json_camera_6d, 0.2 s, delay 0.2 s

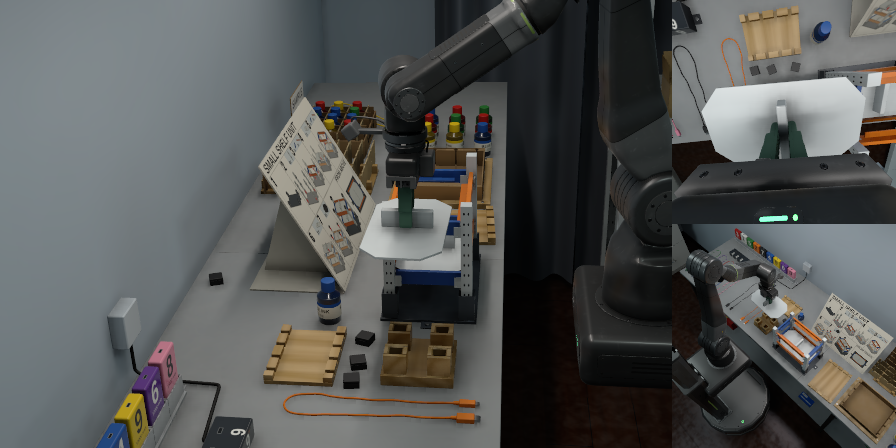R 114 -11 1597, 5 91 42, 19 -42 89, 11. Base. Camera 936, -5 -91 -42
{"arm": {"position": [0.114, -0.011, 1.597], "rotation": [-0.980, -0.038, 0.196, 0.194, -0.417, 0.888], "gripper": 0.011}, "base": [0.000, 0.000, 0.000]}

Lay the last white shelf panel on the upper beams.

{"arm": {"position": [0.141, -0.071, 1.700], "rotation": [-0.983, -0.032, 0.183, 0.179, -0.422, 0.889], "gripper": 0.000}, "base": [0.000, 0.000, 0.000]}
